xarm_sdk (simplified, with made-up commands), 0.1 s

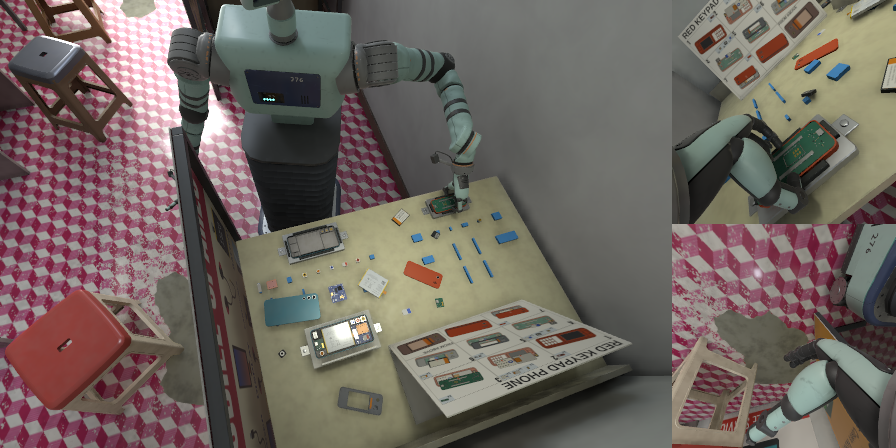R 185 -491 469, 81 -51 -27, 3 50 -87, 81, tips 13 -10 103, 18 89 104, 3 90 105. L 266 518 838, 4 -8 -100, -94 -34 -1, 24, tips 13 -14 91, 14 -64 92, 5 -37 54. Base. Camera 789 121 1759, -42 4 -91, -3 100 6
right.set_servo_cartesian([184.7, -491.4, 468.6, -107.2, 24.8, -129.7])
right.set_gripper_position(850)
right.move_thumb(12.6, -10.3, 103.3)
right.move_index(17.8, 89.0, 104.3)
right.move_middle(3.4, 89.6, 105.3)
left.set_servo_cartesian([266.4, 517.7, 837.8, -179.5, -5.1, -70.4])
left.set_gripper_position(252)
left.move_thumb(13.5, -13.9, 90.7)
left.move_index(13.6, -64.1, 91.9)
left.move_middle(5.4, -36.7, 54.2)
base.move(0.0, 0.0, 0.0)

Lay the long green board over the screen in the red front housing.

right.set_servo_cartesian([184.9, -491.3, 468.7, -107.2, 24.8, -129.7])
left.set_servo_cartesian([266.4, 517.7, 837.3, -179.5, -5.1, -70.4])
left.set_gripper_position(278)
left.move_thumb(12.9, -11.9, 90.7)
left.move_index(13.6, -66.6, 91.8)
left.move_middle(5.4, -36.7, 54.1)
base.move(0.1, -0.1, 0.0)
